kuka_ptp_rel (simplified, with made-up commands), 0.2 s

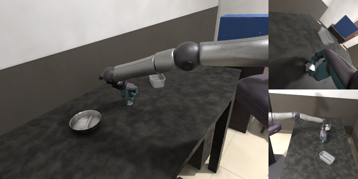R joints -67 96 -23 13 -14 81 108, 453 560 25, 1 -1 -100, 80 -59 2, 21, tips 15 29 124, 24 65 125, 6 66 125, -10 41 66, -21 39 60. Torso joints 717. Camera -364 513 537, 88 1 -48, -4 -99 -9

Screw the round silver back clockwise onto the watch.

PTP_REL {A1 -0.42, A2 -1.64, A3 0.00, A4 2.16, A5 0.00, A6 -0.53, A7 -0.09}
GRIP(28.3)
SET_thumb({thumb_x 0.0, thumb_y -2.5, thumb_z -0.5})
SET_index({index_x 0.0, index_y 1.9, index_z 0.0})
SET_middle({middle_x 0.4, middle_y 3.3, middle_z -0.2})
